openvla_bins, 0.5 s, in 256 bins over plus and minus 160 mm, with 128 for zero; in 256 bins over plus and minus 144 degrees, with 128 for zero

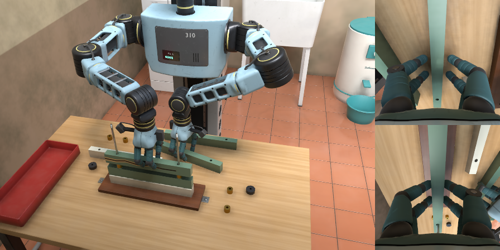R -115 110 1043, 4 80 59, 26 -58 77, 16, tips 18 -15 129, 19 16 130, -19 16 130, -19 -16 130. L -12 96 1224, 4 80 60, -51 53 -68, 36, tips 19 26 131, 19 -26 131, -19 -26 131, -19 25 131. Base. Camera 839, -4 -80 -60

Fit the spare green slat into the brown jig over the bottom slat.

126 73 88 128 128 128 3 128 128 128 128 128 128 128 128 128 128 128 128 128 128 129 128 128 128 4 128 114 123 128 148 120 128 149 119 128 108 119 128 128 128
